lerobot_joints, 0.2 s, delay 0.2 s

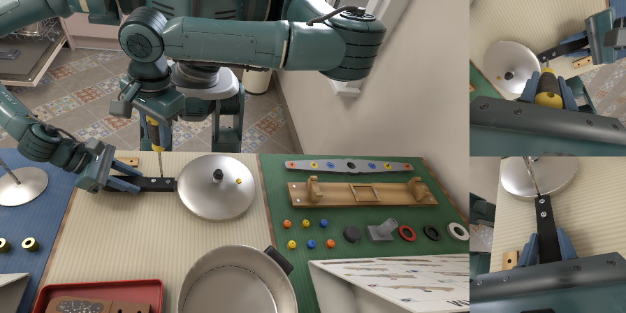R joints 35 66 -69 116 -73 40 -69, 331 -136 21, 0 78 -63, 100 0 0, 33. L joints 100 4 -93 103 -81 85 61, 332 -70 184, 0 -1 -100, -60 -80 0, 31. Torso joints 409. Base. Camera 725 3 584, -64 16 -75, 8 99 13
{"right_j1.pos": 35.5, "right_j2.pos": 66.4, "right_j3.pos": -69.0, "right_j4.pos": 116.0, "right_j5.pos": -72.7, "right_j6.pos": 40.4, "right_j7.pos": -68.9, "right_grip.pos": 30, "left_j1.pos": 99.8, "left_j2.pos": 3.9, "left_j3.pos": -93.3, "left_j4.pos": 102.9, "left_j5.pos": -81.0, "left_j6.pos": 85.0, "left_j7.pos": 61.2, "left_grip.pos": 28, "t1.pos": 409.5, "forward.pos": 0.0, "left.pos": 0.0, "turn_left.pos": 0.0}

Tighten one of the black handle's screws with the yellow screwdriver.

{"right_j1.pos": 35.4, "right_j2.pos": 66.3, "right_j3.pos": -69.1, "right_j4.pos": 115.8, "right_j5.pos": -72.9, "right_j6.pos": 40.3, "right_j7.pos": -69.0, "right_grip.pos": 0, "left_j1.pos": 102.1, "left_j2.pos": 1.7, "left_j3.pos": -95.4, "left_j4.pos": 101.0, "left_j5.pos": -79.1, "left_j6.pos": 82.7, "left_j7.pos": 110.8, "left_grip.pos": 0, "t1.pos": 409.3, "forward.pos": 0.1, "left.pos": 0.0, "turn_left.pos": 0.0}
